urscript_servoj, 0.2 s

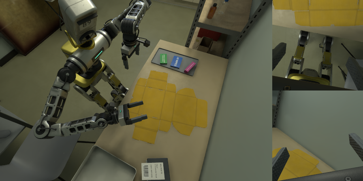R joints 48 71 -51 117 38 2 9, 523 -187 264, 74 67 10, 53 -67 52, 110. L joints 133 20 -94 96 131 -97 77, 340 32 321, 0 0 -100, 0 -100 0, 110. Torso joints 334. Base. Camera 654 -424 908, -28 42 -86, 87 49 -5
servoj([0.8390, 1.2471, -0.8858, 2.0461, 0.6663, 0.0333, 0.1538]) # right
rq_move(0) # right
servoj([2.3172, 0.3498, -1.6347, 1.6694, 2.2895, -1.6922, 1.3434]) # left
rq_move(0) # left
set_torso([0.334])
set_base([0.000, 0.000, 0.0000])

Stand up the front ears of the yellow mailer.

servoj([0.9039, 1.1756, -0.9534, 2.0572, 0.8140, -0.2376, 0.1114]) # right
servoj([2.3160, 0.3507, -1.6353, 1.6715, 2.2888, -1.6902, 1.3439]) # left
set_torso([0.335])
